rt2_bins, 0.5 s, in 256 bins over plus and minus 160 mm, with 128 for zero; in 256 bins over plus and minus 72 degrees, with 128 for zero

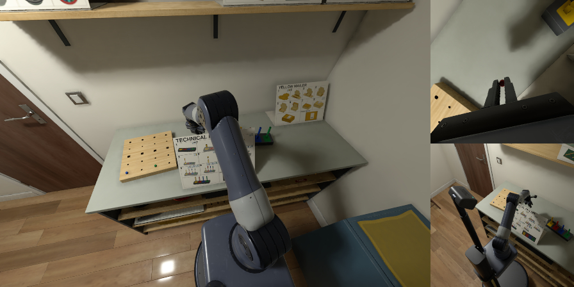R 658 135 954, 23 -13 -96, -49 -87 0, 12. Base. Head -9 49. Camera 18 142 1598, 64 -11 -76, -16 -99 0

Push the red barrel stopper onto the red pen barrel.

0 128 36 144 128 128 124 255 128 128 128 128 128
